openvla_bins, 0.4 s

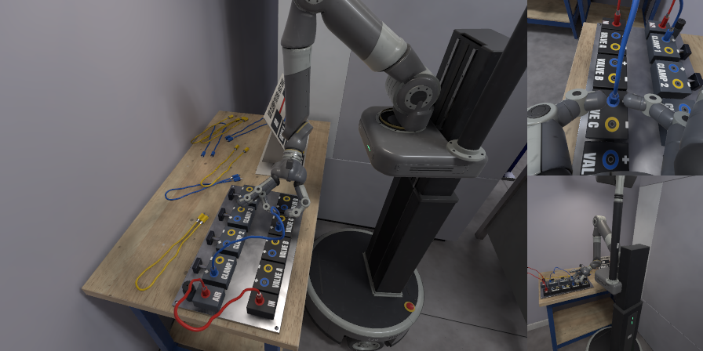R 50 120 854, -22 95 -22, -97 -18 16, 21, tips 0 -23 158, 30 122 159, 0 21 160, -30 125 157. Base. Camera 747, -2 -76 -65

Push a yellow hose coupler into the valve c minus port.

107 108 135 168 131 147 36 128 128 128 128 128 128 128 128 128 128 128 128 128 128 128
